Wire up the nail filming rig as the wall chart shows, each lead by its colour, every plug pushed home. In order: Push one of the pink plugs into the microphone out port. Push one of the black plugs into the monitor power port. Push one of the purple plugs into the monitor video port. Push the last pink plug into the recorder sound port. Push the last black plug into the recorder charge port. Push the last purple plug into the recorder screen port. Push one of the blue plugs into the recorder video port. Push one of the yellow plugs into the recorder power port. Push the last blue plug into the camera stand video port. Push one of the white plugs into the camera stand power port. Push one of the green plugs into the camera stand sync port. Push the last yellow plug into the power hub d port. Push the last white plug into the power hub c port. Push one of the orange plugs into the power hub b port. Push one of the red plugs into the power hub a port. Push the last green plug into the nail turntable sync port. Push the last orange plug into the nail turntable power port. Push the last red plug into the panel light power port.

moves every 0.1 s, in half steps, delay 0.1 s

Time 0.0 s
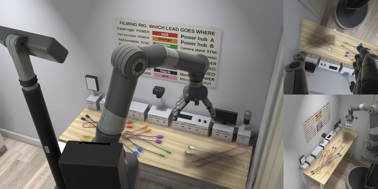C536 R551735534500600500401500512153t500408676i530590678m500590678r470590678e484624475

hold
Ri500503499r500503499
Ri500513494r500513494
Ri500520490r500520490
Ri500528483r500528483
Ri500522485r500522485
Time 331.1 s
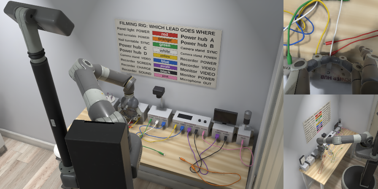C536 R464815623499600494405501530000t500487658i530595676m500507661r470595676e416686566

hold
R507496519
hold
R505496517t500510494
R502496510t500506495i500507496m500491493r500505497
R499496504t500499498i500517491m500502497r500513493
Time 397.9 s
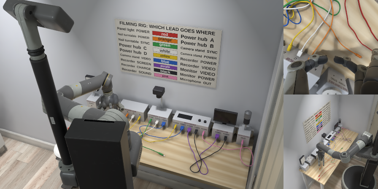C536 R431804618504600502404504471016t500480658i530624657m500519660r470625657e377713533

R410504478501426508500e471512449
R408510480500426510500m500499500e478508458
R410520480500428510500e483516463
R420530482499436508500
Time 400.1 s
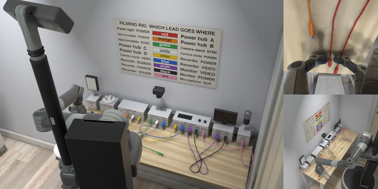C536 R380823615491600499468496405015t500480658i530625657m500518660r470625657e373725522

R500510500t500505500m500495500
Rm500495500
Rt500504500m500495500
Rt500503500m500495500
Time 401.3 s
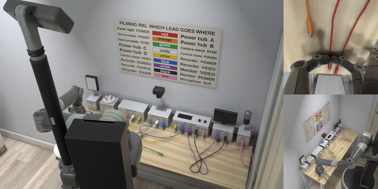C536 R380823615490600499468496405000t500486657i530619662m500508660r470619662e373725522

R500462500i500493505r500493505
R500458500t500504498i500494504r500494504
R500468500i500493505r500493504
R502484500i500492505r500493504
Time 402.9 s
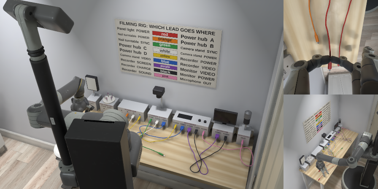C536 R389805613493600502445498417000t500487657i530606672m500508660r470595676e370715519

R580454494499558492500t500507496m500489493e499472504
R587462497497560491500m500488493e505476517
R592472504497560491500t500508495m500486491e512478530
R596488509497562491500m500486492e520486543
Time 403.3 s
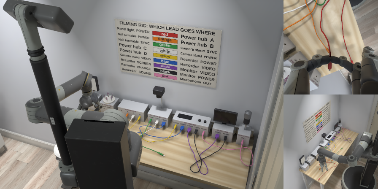C536 R410795612501600503411502454000t500487657i530606672m500508660r470595676e370707522

R595500517495562493500e528496555
R591516524495560493500e535504562
R587528528495556493500e541510565
R572534529495550495500e543518561
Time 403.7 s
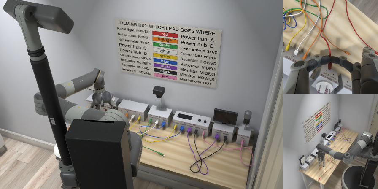C536 R428797616506600498400506493000t500487658i530606672m500508660r470595676e376707531

R560538530497542495500
R544544527498532498500
R533546525498524498500
R521540519500516498500
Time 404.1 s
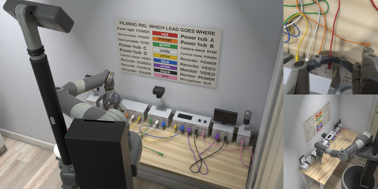C536 R441806622507600493403508523000t500487658i530606672m500508660r470595676e386711544

R512534514500508500500
R505528509
R503522507t500507497m500490494r500499501
R502514502t500504498m500493496
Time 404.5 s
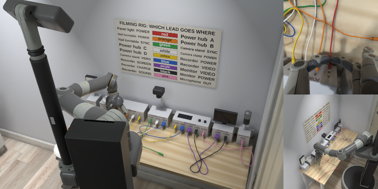C536 R443814625507599492405509528000t500487658i530606672m500508660r470595676e391715549

R500506502
R500504500
R502502500
hold
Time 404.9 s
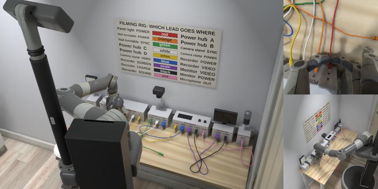C536 R443815625507599492404509528000t500487658i530606672m500508660r470594677e392716549

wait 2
R503498505
R504498511
R506500511
R505502509
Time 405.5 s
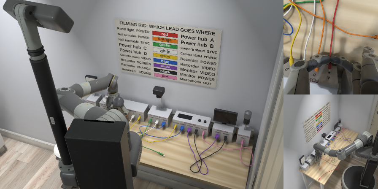C536 R444815627507599492404509528000t500487658i530606672m500508660r470594677e393716551

R503504507
R501504506e504508503
R503504507e504508503
R503504507e504508501
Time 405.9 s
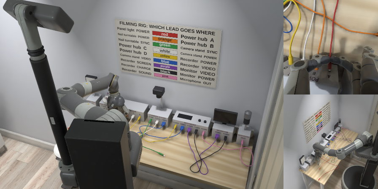C536 R445816629507599492404509528000t500487658i530606672m500508660r470594677e394717552

R501500508t500505498
R498496510t500506497m500491495r500501500
R498492512t500507496m500490494
R498490514502500500500m500488493
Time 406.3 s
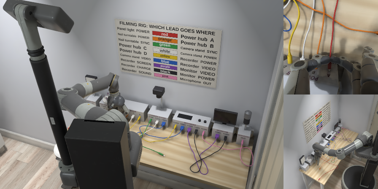C536 R444816630507599492404509528000t500487658i530606672m500508660r470595677e395717553

R499492518t500509495m500487492
R503494519t500509494m500486491
R505496521r500500499
R505496521
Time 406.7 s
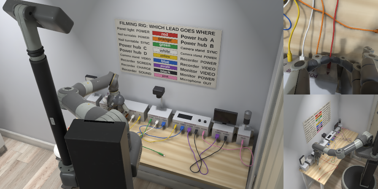C536 R444815631507599492404509528000t500487659i530606672m500508660r470595677e396717553

hold
hold
R500496510t500507496m500489494r500501500
R499496504t500502499i500501500m500496498r500500501
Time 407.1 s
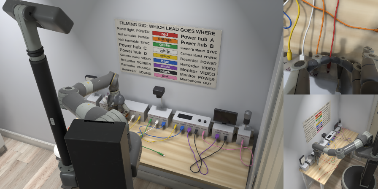C536 R445815632507599492404509527000t500487658i530606672m500508660r470594676e396717554

R500496502t500499500m500501500r500499500
R500496502t500498500m500502500
R498494502t500496500i500500501m500504500r500499500
R498492498t500495500i500498502m500505500
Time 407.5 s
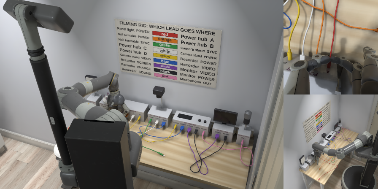C536 R445815632507599493404509528000t500486659i530606671m500509661r470593677e396717553

R498482490500504500500t500491500i500508494m500509500r500513494
R500472476500508500500t500495499i500509493r500522488
R508464459502520502500t500498499i500510493r500520488
R523462443502534502500i500513490r500516489e473468478
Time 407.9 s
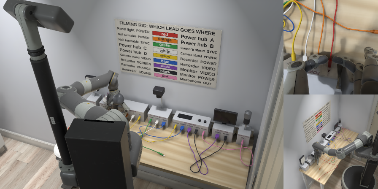C536 R444810628506600493406508533016t500478658i530612667m500517660r470609669e391712550

R542470427504550501500t500501500i500510492r500512491e475472478
R557482418504562501500i500507494r500509493e482472483
R564492415504570501500e489474490
R568498413504574499500e496476497
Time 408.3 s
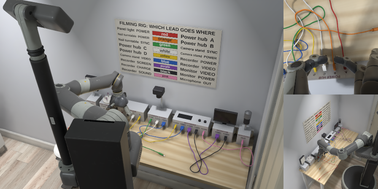C536 R454804611503600496427505568016t500479658i530623658m500518661r470624658e387705546

R570500414505576497500i500501499r500502498e496480497
R570498416505576497500e502482502
R572500416505574495500
R571502418505574495500
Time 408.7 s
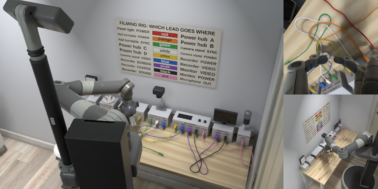C536 R469804592503600499477501597016t500479658i530624658m500518661r470623659e387701547

R569510418503574494500e517492519
R569520420503574494500i500502498e521502523
R562528427501566494500e524508526
R552532439501556494500e525516524
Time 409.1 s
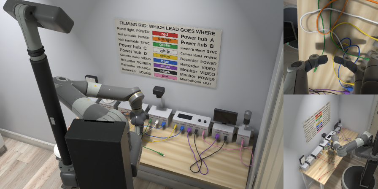C536 R485808574506600500534498594016t500479658i530623658m500518661r470623659e393700552

R537528457499538494500
R520518475499522496500
R510510489500510498500
hold
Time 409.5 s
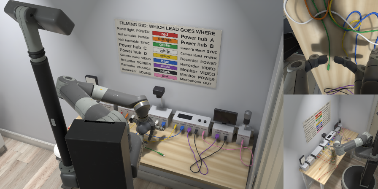C536 R491813565509600498557496582016t500479658i530623659m500518661r470623659e397702555

R502500498500500500500
hold
R500500500
hold
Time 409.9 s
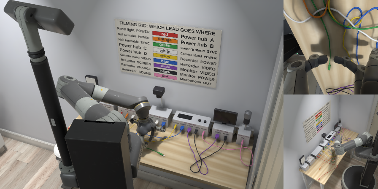C536 R492813565509600498558496581016t500479658i530623659m500518661r470623659e397702555

hold
hold
R513508492
R527516482500502500500
R545524473
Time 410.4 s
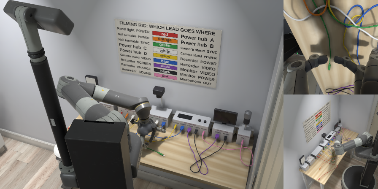C536 R495815563509600498558496581016t500479658i530623659m500518661r470623659e399704557

R554530466500502500500e546542531
R548534467500502500500e542544527
R534534475500502500500e535536520
R519526485e519526509
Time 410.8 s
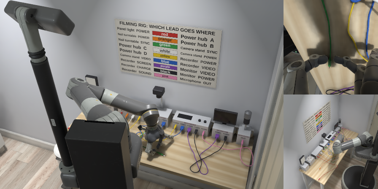C536 R504821557509600498559497580016t500479658i530623659m500518661r470623659e407711562

R507518493t500504500i500502498m500495500r500502498
R502510498t500505500
Rt500505500m500494500
Rt500504500m500494500
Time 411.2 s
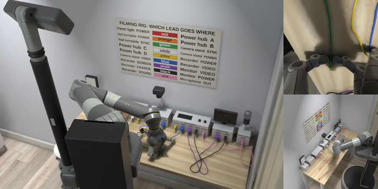C536 R506825556509600498560497580009t500483658i530622659m500515660r470622659e410714564

Rt500503500m500495500
Rt500503500m500495500
Rt500504500m500495500
Rt500501499i500502498m500496498r500502498
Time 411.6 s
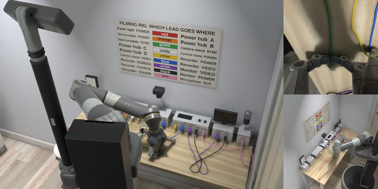C536 R506825556509600498560497580001t500486658i530622659m500510661r470622660e410715564

Rt500503498i500499500m500494496r500500499
R500498500i500499501r500499501
R500490500i500499501m500494497r500499501
R500478500
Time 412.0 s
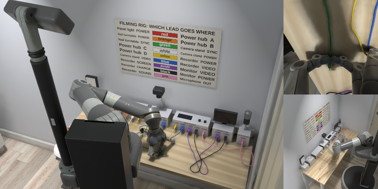C536 R506824556509600498560497580000t500486658i530619662m500508660r470619662e410714564

R500468500t500503498i500498501m500494497r500499501
R500462500t500504498i500495504m500494497r500495504e488480496
R500460500i500493505r500493506
R500470500i500492506r500492506
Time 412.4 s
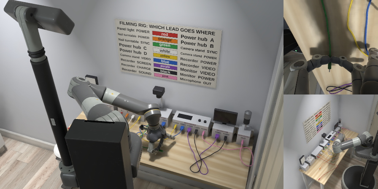C536 R506817556509600498559496580000t500486658i530617664m500508660r470617664e409710563

R500484500i500492505r500494504
R500494500i500492505r500497502
R500498500
Ri500493504r500501499
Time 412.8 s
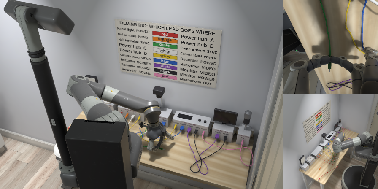C536 R506813556509600498560497580000t500486658i530606671m500508660r470606671e408707563

hold
Ri500495503
R506494499i500496502
R513488494500498500500
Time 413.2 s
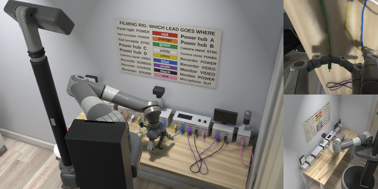C536 R506813556509600498560497580000t500486658i530600674m500508660r470603674e409707563

R522480489500496500500
R533472485500496500500i500498501e526500514
R546468477500494500500e537506520
R557472470500492500500t500505498m500492496e549510526
